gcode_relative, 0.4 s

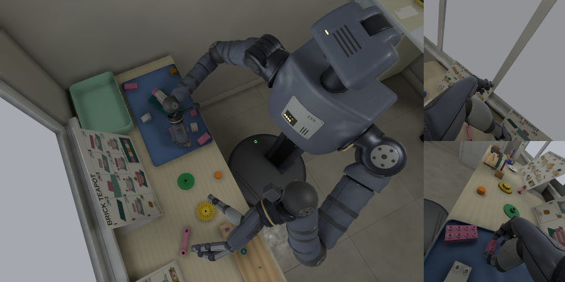R 366 -316 26, -12 7 -99, 51 86 0, 15, tips 15 26 124, 16 67 125, 6 44 71, -10 40 63, -21 39 57. L 552 50 542, 46 -75 -48, -84 -54 4, 96, tips 15 12 123, 21 -106 124, 4 -106 125, -13 -107 122, -28 -104 102. Base. Camera 558 85 1160, -23 -27 -93, -76 65 0

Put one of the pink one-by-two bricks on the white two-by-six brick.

T1 G91 G1 X-0.6 Y-2.8 Z16.3 A0.0 B0.0 C-0.5 S0.0
T1 M100 (index) -0.6 -1.1 0.3
T1 M100 (middle) 0.1 0.1 -4.0
T1 M100 (ring) 0.2 1.0 -3.8
T1 M100 (little) -0.2 0.8 -3.8
